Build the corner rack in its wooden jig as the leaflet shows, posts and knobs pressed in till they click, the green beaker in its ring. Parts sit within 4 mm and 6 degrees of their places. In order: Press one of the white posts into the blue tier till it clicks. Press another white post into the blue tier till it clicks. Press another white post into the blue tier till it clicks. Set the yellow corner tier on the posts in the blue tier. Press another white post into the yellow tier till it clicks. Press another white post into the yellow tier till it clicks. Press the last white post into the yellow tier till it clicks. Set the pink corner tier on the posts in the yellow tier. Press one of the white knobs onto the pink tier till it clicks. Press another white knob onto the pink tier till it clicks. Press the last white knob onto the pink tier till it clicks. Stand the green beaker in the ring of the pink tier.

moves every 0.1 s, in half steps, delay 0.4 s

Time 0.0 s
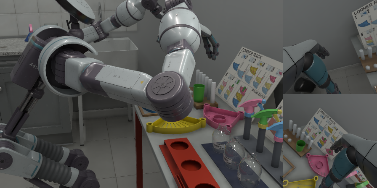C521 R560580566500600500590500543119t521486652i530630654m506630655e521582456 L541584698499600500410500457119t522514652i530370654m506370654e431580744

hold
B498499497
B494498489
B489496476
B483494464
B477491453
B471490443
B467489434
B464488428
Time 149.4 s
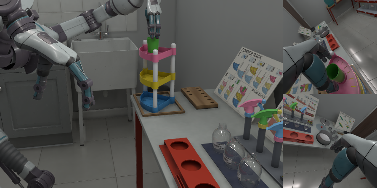C521 R453568422500600500594500466119t521486652i530630654m506630655e354581373 L513559626500600500481500598084t521494654i534390655m509390655e426557699

L484498596500468500500
L485498582502470501500
L489498564502476501500
L492498547502484501500
L496500526502492501500
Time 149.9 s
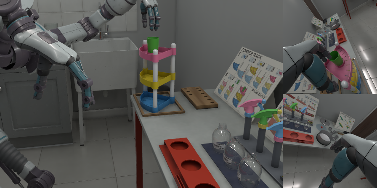C521 R453568422500600500594500466119t521486652i530630654m506630655e354581373 L510557648501600499457501590084t521494654i534389655m509390655e420569703

hold
hold
hold
L500500500
hold
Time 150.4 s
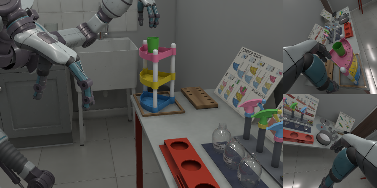C521 R453568422500600500594500466119t521486652i530630654m506630655e354581373 L508556661500600499443501582084t521494654i534389655m509390655e417578703

hold
hold
hold
hold
hold
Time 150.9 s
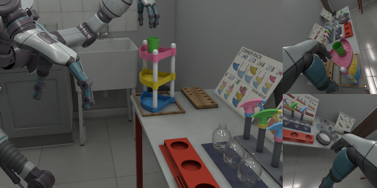C521 R453568422500600500594500466119t521486652i530630654m506630655e354581373 L508556661500600500444501583084t521494654i534389655m509390655e417578703

hold
hold
hold
hold
hold
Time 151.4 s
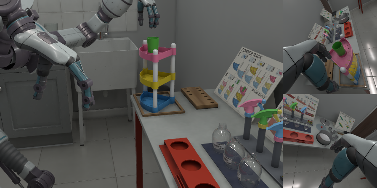C521 R453568422500600500594500466119t521486652i530630654m506630655e354581373 L508556661500600500444500583084t521494654i534389655m509390655e417578703

done
